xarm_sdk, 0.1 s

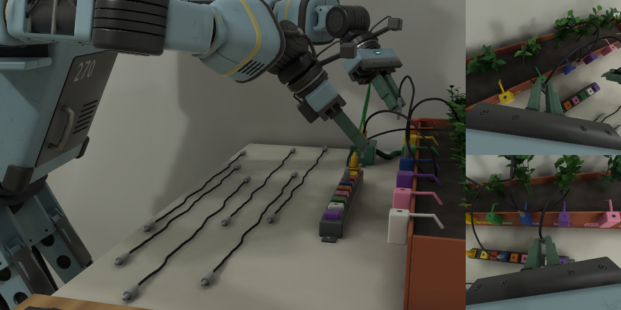R 647 -176 161, 65 9 -75, 13 -99 0, 11. L 723 24 197, 47 -47 -75, -71 -71 0, 11. Base. Camera 606 -1312 386, -15 96 -22, 99 15 0
right.set_servo_cartesian([646.8, -176.4, 161.0, -179.7, -41.1, 7.5])
right.set_gripper_position(82)
left.set_servo_cartesian([722.6, 23.7, 197.2, 179.8, -41.7, -44.7])
left.set_gripper_position(82)
base.move(0.0, 0.0, 0.0)

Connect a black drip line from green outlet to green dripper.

right.set_servo_cartesian([627.9, -146.8, 124.9, -179.9, -41.8, 6.7])
right.set_gripper_position(0)
left.set_servo_cartesian([733.6, 11.3, 180.2, 180.0, -41.8, -44.8])
left.set_gripper_position(1)
base.move(0.2, -0.1, 0.0)
